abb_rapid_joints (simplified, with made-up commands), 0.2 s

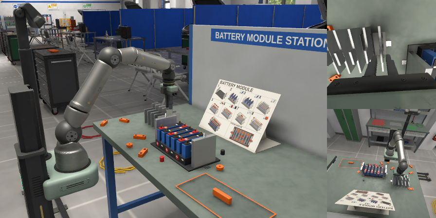R joints 1 30 10 80 -5 71 9, 610 54 143, 0 0 -100, 0 -100 0, 22. Torso joints 446. Base. Camera -237 -1271 634, 50 81 -31, 85 -53 -2
MoveAbsJ [1.1,29.7,9.7,79.7,-4.9,71.0,9.0], v10, fine, tool0;
g_MoveTo 21.7;
Set_torso [446.1];
Set_base [0.0,0.0,0.0];

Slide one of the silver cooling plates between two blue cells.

MoveAbsJ [1.1,30.4,9.5,81.3,-5.0,68.7,9.1], v100, fine, tool0;
Set_base [0.0,-0.2,0.0];
